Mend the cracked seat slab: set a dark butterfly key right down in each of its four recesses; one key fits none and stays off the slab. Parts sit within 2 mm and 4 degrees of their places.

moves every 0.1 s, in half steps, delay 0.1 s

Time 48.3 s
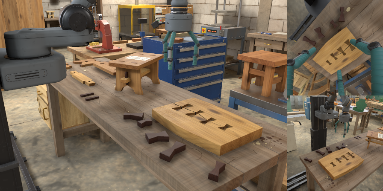C520 R537567508501600500444500583128e489463491

hold
B500496496
B500484486
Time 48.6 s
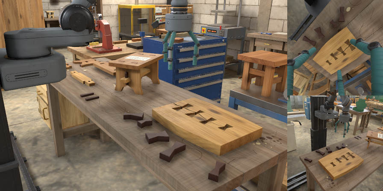C520 R537567508501600500444500583128e489463491

B500469474
B501455463
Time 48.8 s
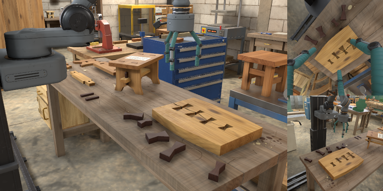C520 R540566502501600500446501584128e491463487

B502446455
B504443452
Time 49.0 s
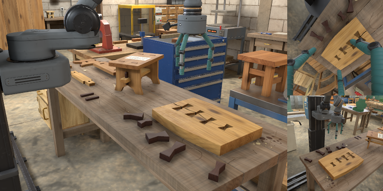C520 R549566483501600500452501588128e497463475

B506446454
B507452460
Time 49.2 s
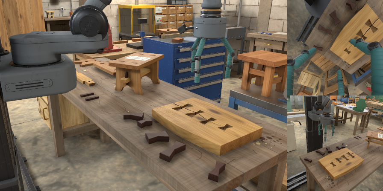C520 R559567462501600500458500591128e506463457

B507463468
B505478480
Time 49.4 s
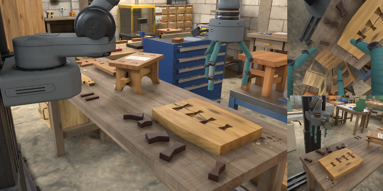C520 R566567445501600501464500593128e514463441

hold
hold
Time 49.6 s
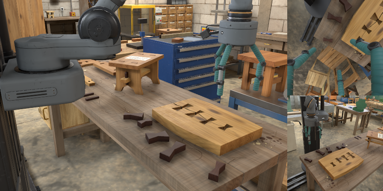C520 R570567437500600501466499594128e518463433

hold
hold
